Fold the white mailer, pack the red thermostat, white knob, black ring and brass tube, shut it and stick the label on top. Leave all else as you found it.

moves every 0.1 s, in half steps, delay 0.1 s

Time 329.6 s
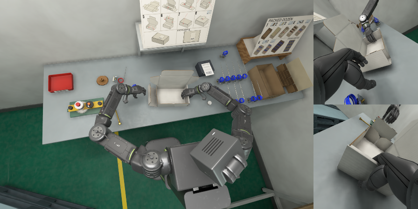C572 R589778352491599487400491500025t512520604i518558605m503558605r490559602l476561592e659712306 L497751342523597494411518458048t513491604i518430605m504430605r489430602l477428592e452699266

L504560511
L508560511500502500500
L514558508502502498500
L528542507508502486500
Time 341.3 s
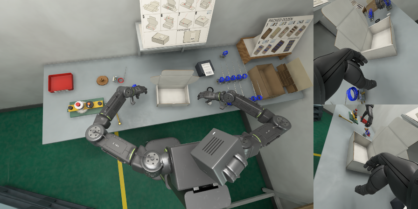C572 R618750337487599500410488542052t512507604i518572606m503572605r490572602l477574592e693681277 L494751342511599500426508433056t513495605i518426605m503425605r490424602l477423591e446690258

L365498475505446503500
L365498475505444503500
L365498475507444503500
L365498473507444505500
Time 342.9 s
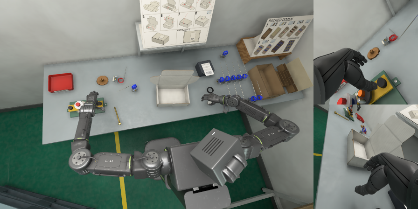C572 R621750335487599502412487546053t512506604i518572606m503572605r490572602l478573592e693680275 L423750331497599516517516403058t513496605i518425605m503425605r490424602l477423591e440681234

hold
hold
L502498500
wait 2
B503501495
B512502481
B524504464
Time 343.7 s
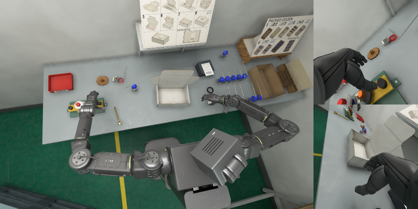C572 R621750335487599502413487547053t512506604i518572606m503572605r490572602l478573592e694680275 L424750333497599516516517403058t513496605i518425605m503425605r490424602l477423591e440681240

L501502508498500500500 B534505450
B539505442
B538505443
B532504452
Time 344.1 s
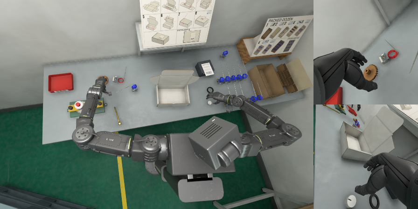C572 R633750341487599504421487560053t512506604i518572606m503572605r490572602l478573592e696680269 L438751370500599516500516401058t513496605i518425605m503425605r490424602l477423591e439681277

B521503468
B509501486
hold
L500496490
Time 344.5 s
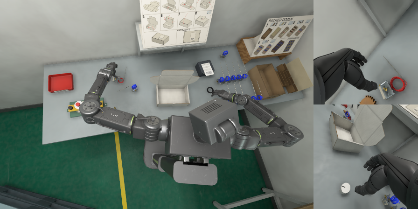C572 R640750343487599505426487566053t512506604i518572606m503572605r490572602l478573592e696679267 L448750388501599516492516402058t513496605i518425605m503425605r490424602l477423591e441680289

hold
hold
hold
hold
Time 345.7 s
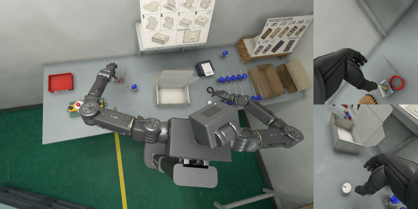C572 R640750343487599505426487566053t512506604i518572606m503572605r490572602l478573592e696680267 L447751387501599516493516402058t513496605i518425605m503425605r490424602l477423591e441681289

L486570488490500500500
L493580497492500500500
L500586500492500501500
L500586500
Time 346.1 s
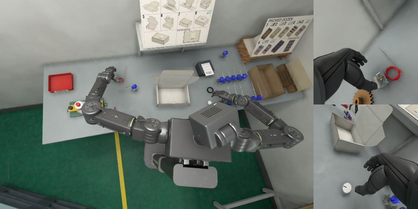C572 R640750343487599505426487566053t512506604i518572606m503572605r490572602l478573592e696680267 L444763385501599510493510401058t513496605i518425605m503425605r490424602l477423591e443687294

L502582498
L499566496
L499546496
L499524496
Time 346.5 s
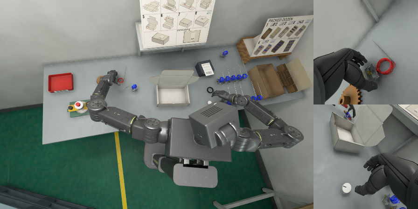C572 R640750343487599505426487566053t512506604i518572606m503572605r490572602l478573592e696680267 L444776385501600508493508401058t513496605i518425605m503425605r490424602l477423591e446693297

hold
L500502498
hold
hold
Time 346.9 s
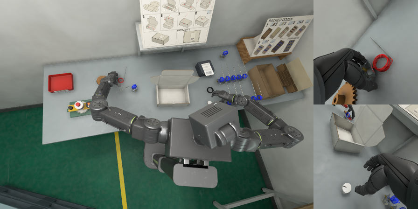C572 R640750343487599505426487566053t512506604i518572606m503572605r490572602l478573592e696680267 L444778385500600509493509401058t513496605i518425605m503425605r490424602l477423591e446694298

hold
Lt500496500i500506500m500505500r500505500l500505501
hold
Lt500496500i500505500m500505500r500505500l500505500
Lt500496500i500505500m500505500r500505500l500504500
Lt500496500i500505500m500505500r500505500l500504500
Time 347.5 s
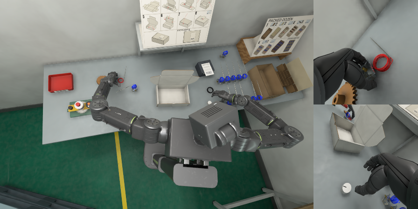C572 R640750343487599505426487566053t512506604i518572606m503572605r490572602l478573592e696680267 L444778385500600509493509401049t513493605i518431605m503430605r490429602l477429592e446695298

Lt500496500i500505500m500505500r500505500l500504500
Lt500496500i500505500m500505500r500505500l500504500
Lt499500500i500505500m500505500r500505500l500504500
Lt500501500i500505500m500505500r500502500l500504500
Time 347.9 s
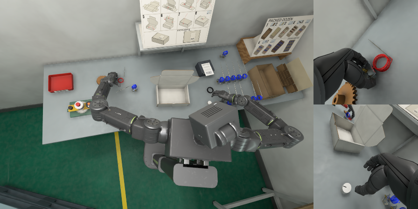C572 R640750343487599505426487566053t512506604i518572606m503572605r490572602l478573592e696680267 L444778385500600509493509401040t513489605i517437605m504436605r490435602l477434592e446695298

Li500505500m500505500r500499500l500504500
Li500505500m500505500l500504500
Li500499500m500505500l500504500
Li500499500m500505500l500505500
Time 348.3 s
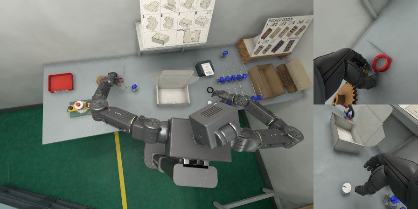C572 R640750343487599505426487566053t512506604i518572606m503572605r490572602l478573592e696680267 L444778385500600509493509401037t513491605i517442605m504441605r490435602l477439592e446694298

Lm500505500l500505500
Lt500494499i500503499m500501499l500505500
Lt500484498i500508498m500502498r500502500
Lt501476496i500511497m500504498
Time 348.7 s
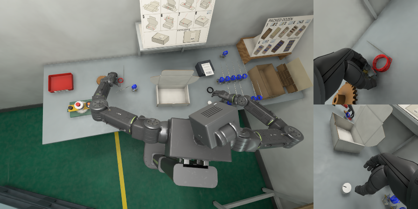C572 R640750343487599505426487566053t512506604i518572606m503572605r490572602l478573592e696680267 L444778385500600509493509401035t513491604i517442605m504444606r490435602l477445592e446695298

Lt501476495i500512497m500507497r500503500
L502492498t502476495i499513497m500509497r500503500l500501500
L502484498
L502464498i499514496r500503499
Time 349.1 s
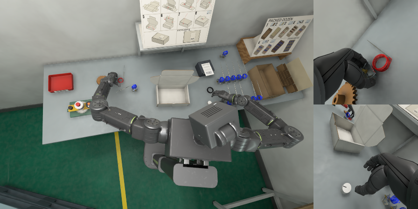C572 R640750343487599505426487566053t512506604i518572606m503572605r490572602l478573592e696680267 L444778385500600508493508401033t513488604i517442605m503443605r489437602l477447592e446694297

L502434500t501477495r500503499
L501406496
L504384491502502500500
L512380475504504499500
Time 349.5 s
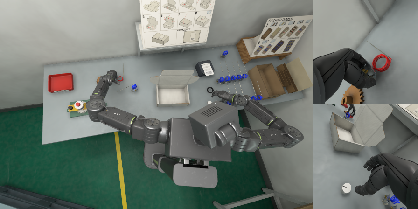C572 R640750343487599505426487566053t512506604i518572606m503572605r490572602l478573592e696680267 L444767385500600509493509401033t513488604i517442605m503444605r489438602l477447592e443687293

L524384455507510497500
L538400430513516495500
L549422407517522495500
L557442393519526494500
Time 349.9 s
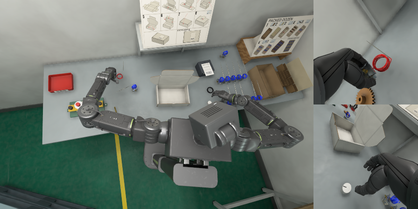C572 R640750343487599505426487566053t512506604i518572606m503572605r490572602l478573592e696680267 L448749378502599514488514402033t513488604i517442605m503444605r489438602l477447592e439675280

L562452386519528494500e495440401
L561456384519530494500
L561458382519528494500t500476495
L563460382521528492500
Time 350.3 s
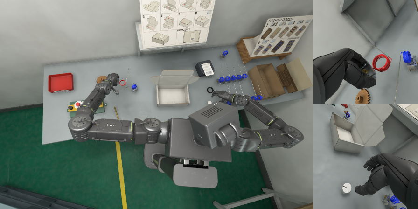C572 R640750343487599505426487566053t512506604i518572606m503572605r490572602l478573592e696680267 L456742362506597523474523406033t513488604i517442605m503444605r489438602l477447592e438667268

L565462384521528492500
L557468406519526490500
L540480442
L521490474
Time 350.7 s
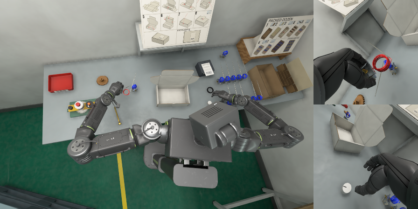C572 R640750342487599505426487566053t512506604i518572606m503572605r490572602l478573592e696680267 L466735343514593533461536415033t513488605i517442605m503444605r489438602l477447592e443674241

hold
hold
hold
R500532498497500496500
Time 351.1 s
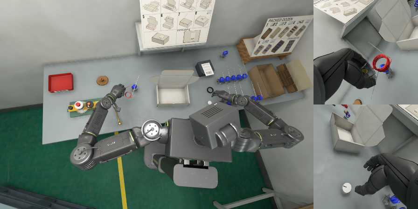C572 R640750343487599505426487566053t512506604i518572606m503572605r490572602l478573592e696680267 L468735341517593533459537417033t513488604i517442605m503444605r489438602l477447592e444675240

R498566500494498491500 L499498496t499476495
R498592502494498489500
R499600504494498491500
R498602502497500493500
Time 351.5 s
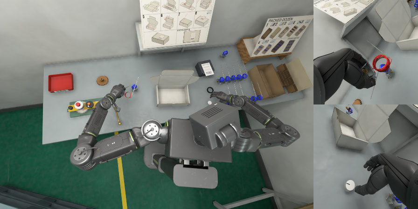C572 R640761343491600502425492566053t512506604i518572606m503572605r490572602l478573592e695687272 L468734341517593533459537417033t512488604i517442605m503444605r489437602l477447592e444675240

R500600498
R499580496
R501554496
R502528498
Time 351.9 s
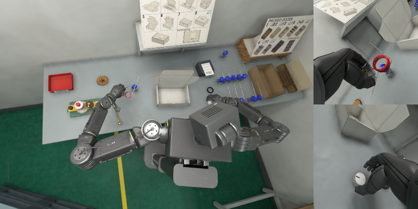C572 R640776343494600500425495566053t512506604i518572606m503572605r490572602l478573592e692694276 L468734341517593533459537417033t512488604i517442605m503444605r489437602l477447592e444675240

hold
hold
hold
hold
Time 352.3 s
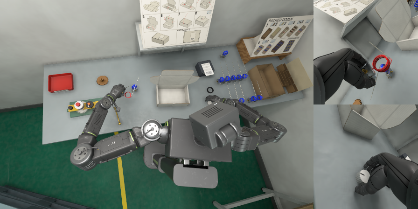C572 R640778343494600501425495566053t512506604i518572606m503572605r490572602l478573592e692695276 L468734341517593533459537417033t512488604i517442605m503444605r489437602l477447592e444675240

hold
hold
R502498500
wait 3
Rt500504500i500498500m500497500r500497500l499500499 Lt501477496i501513497m500508498r501502500
Rt500506500i500496500m500495500r500495500l499498499 Lt501479496i501512497m500507498
Ri500496500 Lt501480496i500511497
Rt500505500i500495500m500495500r500495500 Lt501481497r500502500
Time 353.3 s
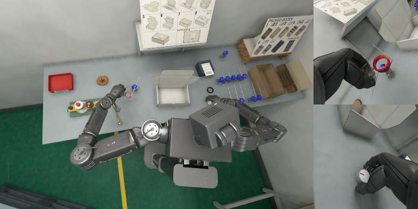C572 R640778344494600501425495566046t512510604i518569606m503568605r490569602l477570593e692695276 L468734341517593533459537417033t512489605i518443605m503444605r490437602l477447592e444675240

Rt500504500i500495500m500495500r500495500l500497500 Lt501482497i499510498m501506498
Rt500504500i500495500m500495500r500495500l500494500
Rt500504500i500494500m500495500r500495500 Li500509498
Ri500494500m500495500r500495500l500496500 Lt501483497m500506498
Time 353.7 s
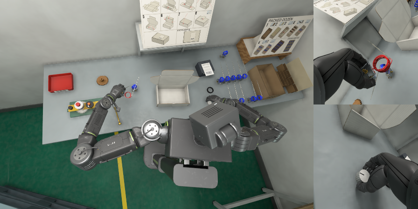C572 R640778344494600501425495566036t512515604i518564606m503563605r490564602l477567592e692695276 L468734341517593533459537417033t512489604i517443606m504444605r489437602l477447592e444675240

Rt500503500i500494500m500495500r500495500l500495500
Rt500503500i500494500m500495500r500495500l500495500
Rt500499500i500499500m500495500r500495500l500495500
Rt501504499i500497499m500500499r500495500l500493500
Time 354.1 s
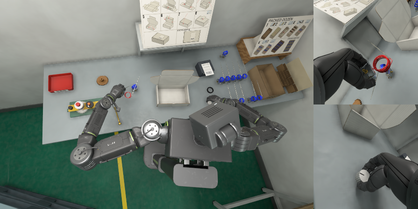C572 R640778344494600501425495566029t512516604i518558606m503557606r490557602l477560592e692695276 L468734341517593533459537417033t512489604i518443606m504444605r490437602l477447592e444675240

Rt501511498i499495498m500500499
Rt501515497i499493498m500499499
R500498498m501497499 L508500499500502500500
R500490498i500492498m501496499r500499500 L544508506499516504500
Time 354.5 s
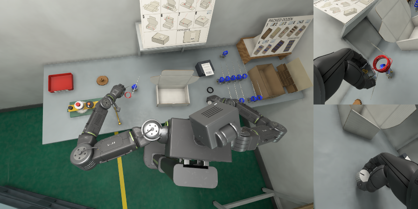C572 R640778344494600501425495566027t513518604i518558605m503558605r490553602l476554592e692695276 L468734341517593533459537417033t512489604i518443606m504444605r490437602l477447592e444675240

R500476498i500491498 L586518514497530507500t502483497
R502448500 L618524520494542509500
R502420500 L632528522492546510500
R506392497500502502500 L637528523492548510500
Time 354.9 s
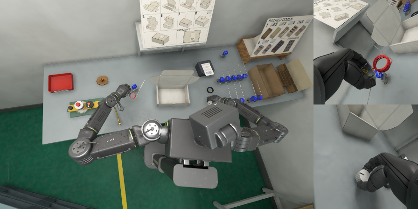C572 R640773343494600501425495566027t513518604i518558605m504558605r490552602l476554592e693691274 L481738343518594528445533424033t513489604i518443606m504444605r490437602l477447592e440672253

R513376491503504504500t501514497i499491498m500495499 L638528520493548507500
R535378479507514505500 L640528520493548507500
R559388468514524508500 L638528520493548507500
R583410456519534513500e506390403 L638528520494548509500
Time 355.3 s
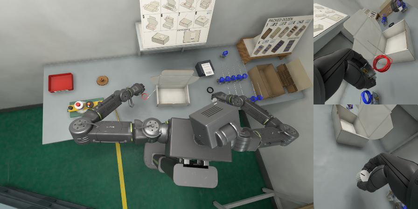C572 R644754342493600504428492569027t513518604i518557605m503558606r490552602l476554592e696678265 L504743347519596519424527441033t513489604i518443606m504444605r490437602l477447592e438674276

R602428448523542514500e494396391 L639526522494548509500
R618440445527548513500i500494498m500494498r500497499e482426371 L639526522494548509500
R626446445527552513500e471468357 L637526523494548509500
R626448443527552513500e458516343 L636526521494548509500
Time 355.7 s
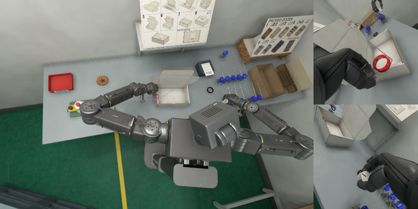C572 R660742335488598519446478581025t513519604i518555605m503558606r490552602l476554592e694663245 L526748350518598509409520463033t513489604i518443606m504444605r490437602l477447592e445682300

R613454444527550515500e449548349 L630526520494546509500
R577468457521536512500e457548392 L594516513497534507500
Re475532444 L552508506
hold
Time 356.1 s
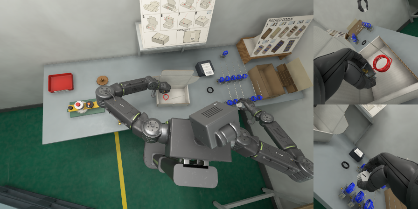C572 R677735327488593535470463588025t513519604i518555605m503558605r489551602l476554592e687670225 L546752353514599502402514485033t513489604i518443606m504444605r490437602l477447592e456688317

L502500500
Rt499513497i499495499m501494498r500499500
hold
hold
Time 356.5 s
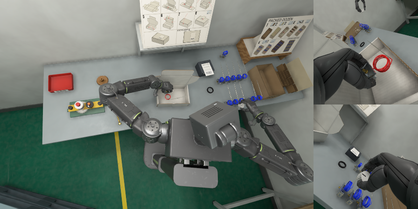C572 R677734327488593536472462588025t513519604i518555605m503558605r489551602l476554592e687670225 L547752353514599502402514487033t513489604i518443606m504444605r490437602l477447592e457687318

hold
L496498499
hold
hold
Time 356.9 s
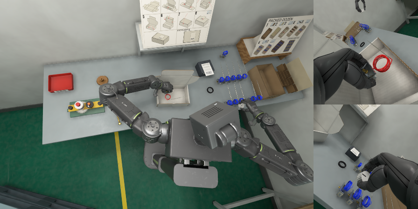C572 R678734327488593536472462588025t513519604i518555605m503558605r489552602l476554592e687670225 L547752353514599502402514487033t513489604i518443606m504444605r490437602l477447592e456687318

hold
hold
L499522496499500504500
L499544496499500506500
L500562498498500509500
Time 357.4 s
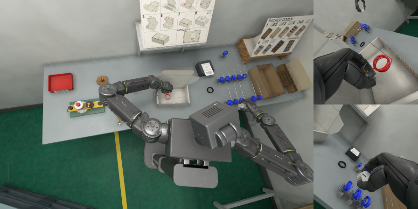C572 R677734327488593536472462588025t513519604i518555605m503558605r489552602l476554592e687670225 L547754353513599502402513486033t513489604i518443606m504444605r490437602l477447592e457689318

Rt498513497i500495499 L500566498500500508500
L500568498499500506500
L500568498
L499568496
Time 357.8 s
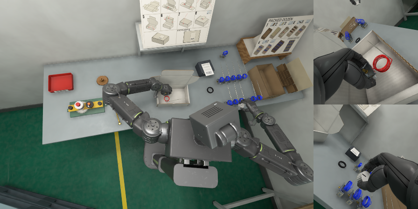C572 R677734327488593536471462588025t512519604i518555605m503558605r489552603l476554592e687670225 L547765353509600501401509486033t513489604i518443606m504444605r490437602l477447592e460693320

L499566496
L497554496
L498540498
L498522498
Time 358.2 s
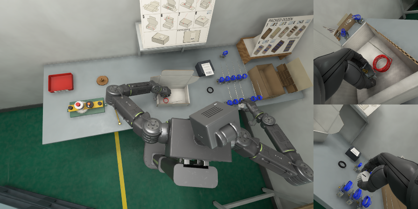C572 R677734327488593536472462588025t512519604i518555605m503559605r489552603l476554592e687670225 L547775353509600501401509486033t513489604i518443606m504444605r490437602l477447592e463698320

L500510498
hold
hold
hold
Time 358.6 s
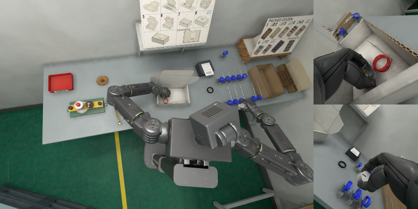C572 R677734327488593536472462588025t512519604i518555605m503559605r489552603l476554592e687670225 L547778353509600501401509486033t513489604i518443606m504444605r490437602l477447592e463699321

Rt501524493i499490497m500490496r501497498 Lt501491499i500505498m500503499r500501500
Rt504536485i499483494m500487495r501496498 Lt499500500i500501500m500501500r500501500
Rt504538483i499482493m501486494r501495498 Lt500501500i500499500m500499500r500499500l500499500
Rt504539481i499480492m501483493r501494498l500497500 Lt500501500i500498500m500498500r500498500l500498500
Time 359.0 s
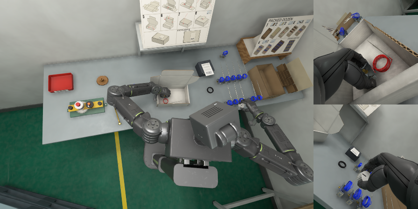C572 R677734327488593536472462588023t513521604i518554605m502559605r490552602l476554592e687670225 L547778353509600501401509486036t513491604i518442606m504444606r489437602l477447592e464699321

Lt500501500i500497500m500497500r500497500l500497500
Rm501482493 Lt500502500i500497500m500497500r500496500l500496500
Rr501494498 Lt500506500i500489500m500488500r500492500l500488500
Lt500511500i500484500m500483500r500487500l498479499
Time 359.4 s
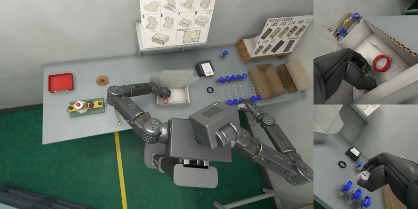C572 R677734327488593536472462588022t514521604i520553605m502559605r490551602l476551592e687670225 L547777353509600501401509486044t513494604i518437606m504438606r489432602l476441592e463699321

Lt500507500r500491500l500483499
Lt500502500l501491499
Rt501537482 Lt500497500l502498500
Ll501499500
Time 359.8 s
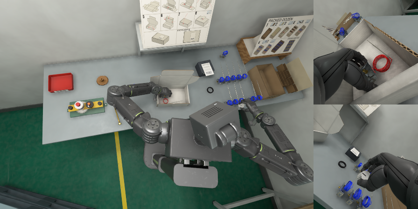C572 R677734327488593536472462588022t514521604i520553605m502558605r490551602l476551592e687670225 L547777353509600501401509486063t513500604i518424606m504424606r489423602l477424591e463699321

R482504514498490498500 L498476498l500498499
R453516540493472495500 L498432498e482462499
R424526561490456492500 L494392499500498500500e470442493
R404530573488450490500 L487372496502496500500e460432483
